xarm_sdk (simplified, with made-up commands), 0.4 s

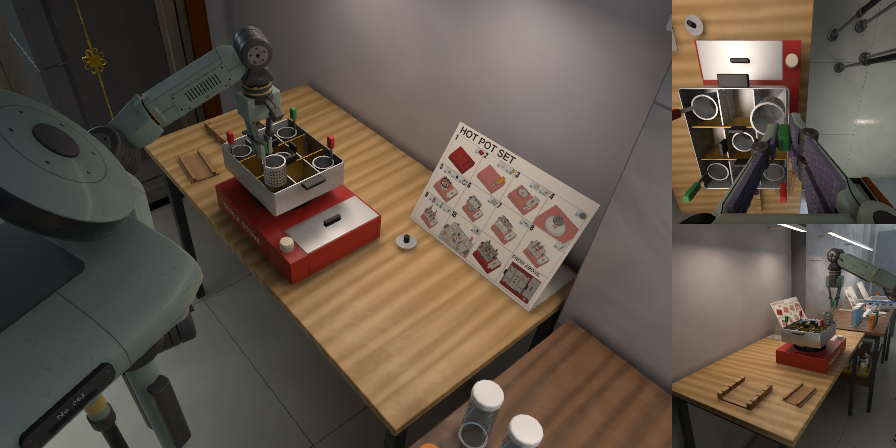R 684 118 315, 0 0 -100, -94 33 0, 13. Base. Camera -120 -620 1080, 61 40 -68, 55 -83 0
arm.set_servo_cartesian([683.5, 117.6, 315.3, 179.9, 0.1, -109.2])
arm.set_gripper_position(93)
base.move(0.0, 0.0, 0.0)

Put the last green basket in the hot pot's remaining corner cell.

arm.set_servo_cartesian([683.5, 117.3, 274.1, 179.9, 0.0, -109.6])
arm.set_gripper_position(2)
base.move(0.1, 0.0, 0.0)
